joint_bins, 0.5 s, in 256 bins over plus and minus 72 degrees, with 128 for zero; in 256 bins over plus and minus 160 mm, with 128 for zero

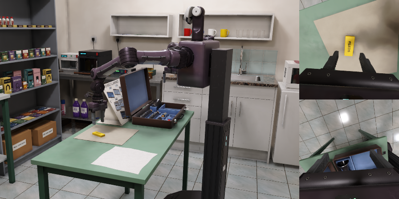R joints 133 72 -140 99 -79 11 22, 439 -442 212, 0 0 -100, -100 0 0, 110. L joints 99 61 -123 83 -65 7 -76, 490 423 94, 0 0 -100, -15 -99 0, 56. Torso joints 801. Base. Camera -649 1787 650, 49 -84 -23, -86 -50 2

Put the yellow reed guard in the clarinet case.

128 128 128 128 128 128 128 255 119 125 128 123 137 127 128 129 128 128 128 128
